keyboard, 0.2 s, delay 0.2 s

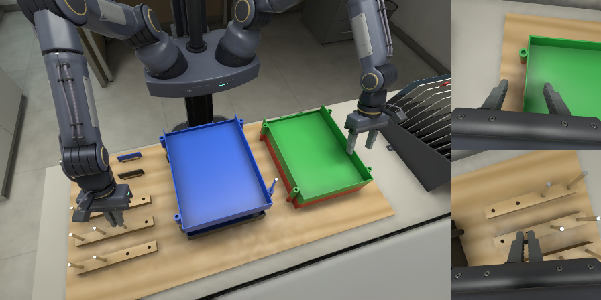R -277 649 168, 3 94 -34, -100 0 -8, 6. L 446 622 401, 12 91 -41, -96 0 -28, 60. Base. Camera 749, 2 85 52, 100 -3 0

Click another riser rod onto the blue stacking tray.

R> d22 r40 s1 q2 x6
